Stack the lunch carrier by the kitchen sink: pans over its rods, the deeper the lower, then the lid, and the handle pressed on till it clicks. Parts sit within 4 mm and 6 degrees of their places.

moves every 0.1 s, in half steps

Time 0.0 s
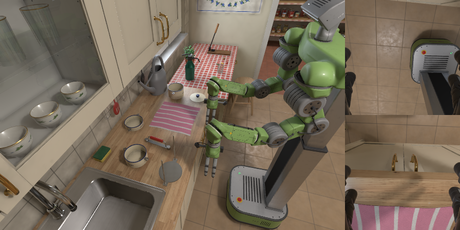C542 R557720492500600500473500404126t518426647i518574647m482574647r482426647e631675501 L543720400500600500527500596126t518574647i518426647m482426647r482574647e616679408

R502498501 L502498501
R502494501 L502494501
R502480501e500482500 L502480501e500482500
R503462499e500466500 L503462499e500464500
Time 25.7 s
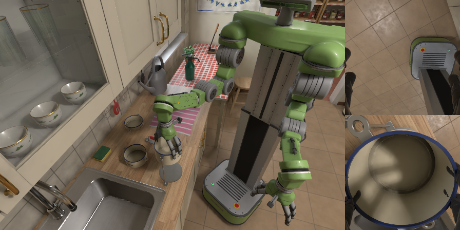C542 R488683400500600500564500423119t519429647i518565648m482566647r482432647e539642454 L593705337500600500436500577126t518574647i518426647m482426647r482574647e629664402

hold
R504498500
R506500497503498499500
R505502498
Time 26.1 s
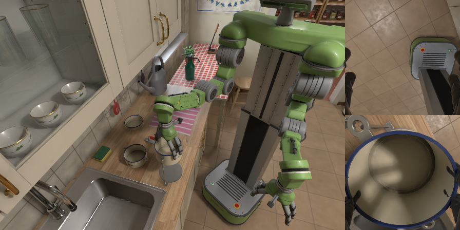C542 R488684399501600501565500424119t519429647i518565648m482566647r482432647e539642454 L593705337500600500436500577126t518574647i518426647m482426647r482574647e629664402

R502502501
R501504503
R501506503
R502510504
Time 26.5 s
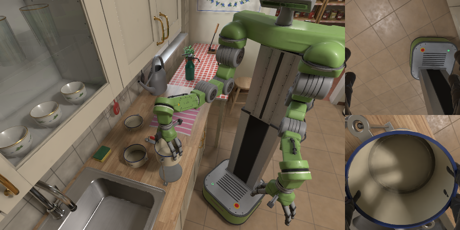C542 R488685399501600501565500424119t519429647i518565648m482566647r482432647e539643454 L593705337500600500436500577126t518574647i518426647m482426647r482574647e629664402

R502510504
Rt499513503i501473503m501470503r501534504
R501500503
hold
hold
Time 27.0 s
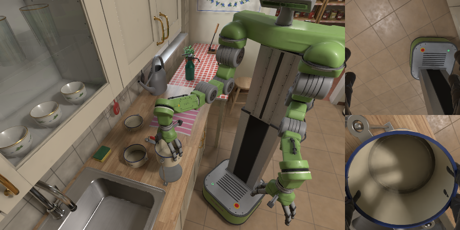C542 R488687399501600501565500424119t519430646i518565648m482566647r482432647e539644454 L593705337500600500436500577126t518574647i518426647m482426647r482574647e629664402

R501534503
R502572501
R503594502e504558505
R501592503e505548507
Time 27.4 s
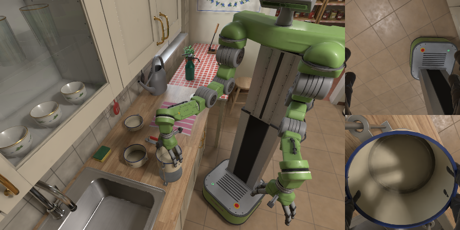C542 R488701399501600501565500424119t519430646i518565648m482566647r482432647e539651454 L593705337500600500436500577126t518574647i518426647m482426647r482574647e629664402

R502592504
R502586504
R503564502
R502540501
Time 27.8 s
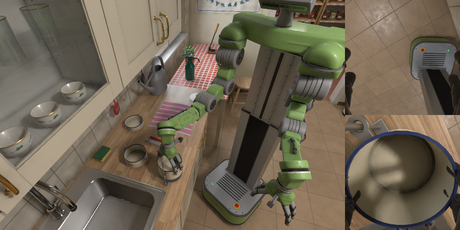C542 R488717399501600501565500424119t519430646i518565648m482566647r482432647e540660455 L593705337500600500436500577126t518574647i518426647m482426647r482574647e629664402

R502520501
R501514503
hold
R501500503
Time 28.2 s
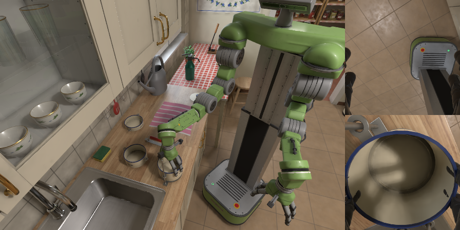C542 R488720399501600501565500424119t519430646i518565648m482566647r482432647e540662455 L593705337500600500436500577126t518574647i518426647m482426647r482574647e629664402

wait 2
Rt499506502i500487503m500485503r500517504
Rt500500501i500500501m500500501r500500501
Rt500499500i500501500m500501500r500499500
Rt500499500i500501500m500501500r500499500
Rt500499500i500501500m500501500r500499500
R502494501t500498501i500502501m500502501r500498501
R502478501t500493497i500510497m500509497r500492497
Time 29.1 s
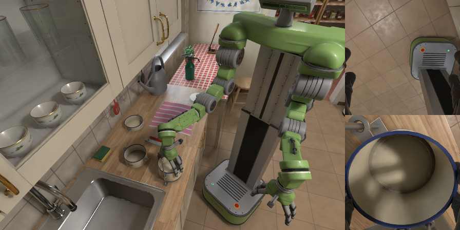C542 R488719399501600501565500424126t519426646i518569648m482571647r482428646e540662455 L593705337500600500436500577126t518574647i518426647m482426647r482574647e629664401

R500460504t500487492i500515493m500514493r500486493
R490440513500502500500t500490494r500489494
R480432523t500496497i500508495r500494496
R465436533499504502500
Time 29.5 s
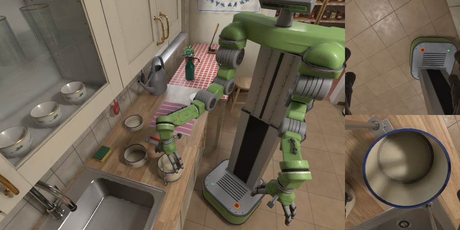C542 R486709401500600500564500423126t519414640i518583641m482583641r482416641e539657456 L593705337500600500436500577126t518574647i518426647m482426647r482574647e629664401

R450450543499508502500
R432474551496512502500
R421494554494516506500
R415512553494518510500
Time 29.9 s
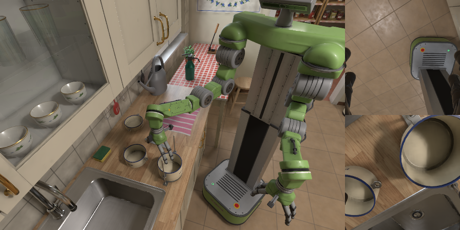C542 R473703410498600498558499418126t519415640i518584640m482584640r482416640e534655459 L593705337500600500436500577126t518574647i518426647m482426647r482574647e629664401

R417522549494518510500
R423528546494518510500e473510519
R433528540494518510500
R442526534496516511500
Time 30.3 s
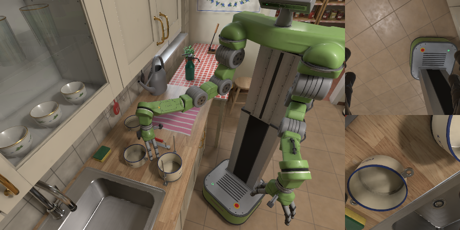C542 R458707419492600495548499412126t519415640i518584640m482584640r482416640e527657463 L593705337500600500436500577126t518574647i518426647m482426647r482574647e629664402

R449522529496512511500
R458518525497510510500
R466512520496508507500
R478508515
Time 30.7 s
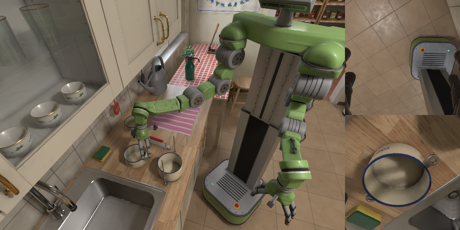C542 R447712425485599493540500408126t519415640i518584640m482584640r482416640e524659465 L593705337500600500436500577126t518574647i518426647m482426647r482574647e629664402

R485504510498502503500
hold
R499500502
hold
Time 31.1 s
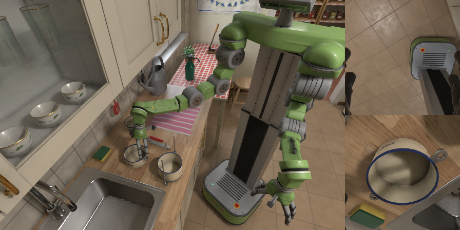C542 R445713426484598493539500408126t519415640i518584640m482584640r482416640e523659466 L593705337500600500436500577126t518574647i518426647m482426647r482574647e629664402

hold
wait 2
R490508497499502502500
R477518492
R469528489
